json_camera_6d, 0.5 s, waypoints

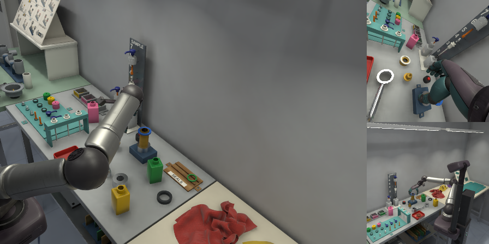R -237 5 1174, -13 78 61, -22 -62 75, 67, tips 15 6 124, 21 88 126, 4 88 125, -12 89 121, -27 89 109. Base. Camera 857, 13 -82 -55
{"arm": {"position": [-0.237, 0.005, 1.174], "rotation": [-0.968, 0.034, -0.250, -0.216, -0.624, 0.751], "gripper": 0.067, "thumb": [0.015, 0.006, 0.124], "index": [0.021, 0.088, 0.126], "middle": [0.004, 0.088, 0.125], "ring": [-0.012, 0.089, 0.121], "little": [-0.027, 0.089, 0.109]}, "base": [0.000, 0.000, 0.000]}

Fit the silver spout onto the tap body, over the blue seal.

{"arm": {"position": [-0.334, 0.041, 1.177], "rotation": [-0.672, 0.377, -0.637, -0.717, -0.545, 0.433], "gripper": 0.067, "thumb": [0.015, 0.006, 0.124], "index": [0.021, 0.087, 0.126], "middle": [0.004, 0.088, 0.125], "ring": [-0.012, 0.089, 0.121], "little": [-0.027, 0.090, 0.109]}, "base": [0.000, 0.000, 0.000]}
